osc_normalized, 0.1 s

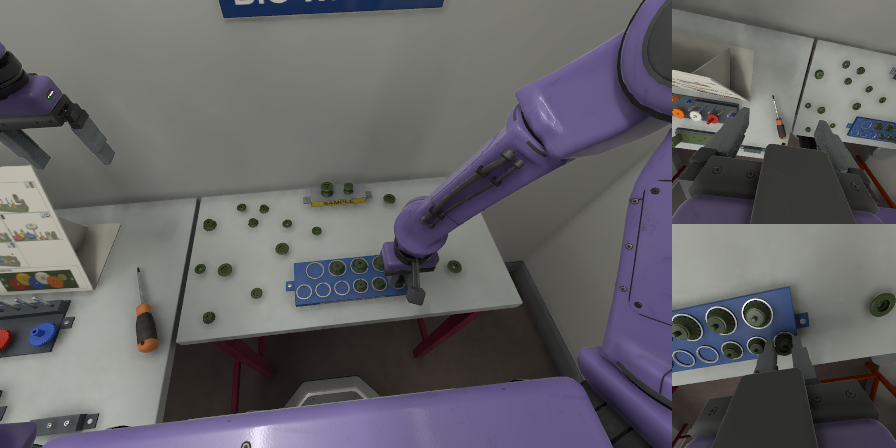R 360 -168 41, 0 0 -100, 1 -100 0, 24. L 522 386 291, 0 0 -100, 0 -100 0, 94. Base. Head -6 57. Camera 121 -7 636, 55 -6 -84, -10 -99 0

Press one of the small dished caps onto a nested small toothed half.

[0.000, 0.000, 0.000, -0.008, -0.004, 0.001, 0.17, 0.000, 0.000, 0.000, 0.000, 0.000, 0.000, -1.00, 0.000, 0.000, 0.000, 0.000, 0.000]
